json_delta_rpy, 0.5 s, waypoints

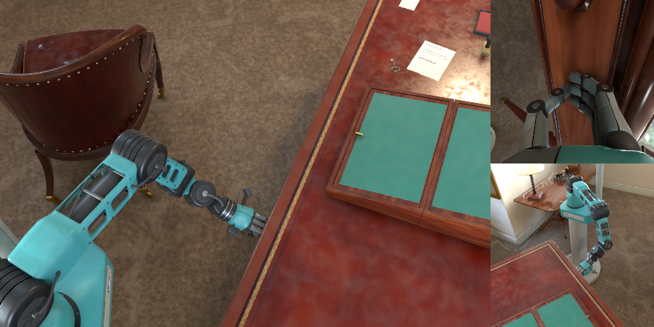R 529 287 48, 76 -33 -56, 52 -22 83, 0, tips 0 -9 121, 19 3 122, 0 2 121, -19 0 121. Camera 471 -416 1425, 1 57 -82, 100 -8 -4

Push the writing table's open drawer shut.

{"arm": {"position": {"x": 13.5, "y": -7.7, "z": -0.3}, "rotation": {"roll": 0.1, "pitch": -0.1, "yaw": 0.1}, "thumb": {"thumb_x": 0.0, "thumb_y": 1.7, "thumb_z": -1.0}, "index": {"index_x": 0.0, "index_y": -0.1, "index_z": 0.0}, "middle": {"middle_x": 0.0, "middle_y": 4.4, "middle_z": 1.0}, "ring": {"ring_x": 0.0, "ring_y": 3.2, "ring_z": 1.4}}}
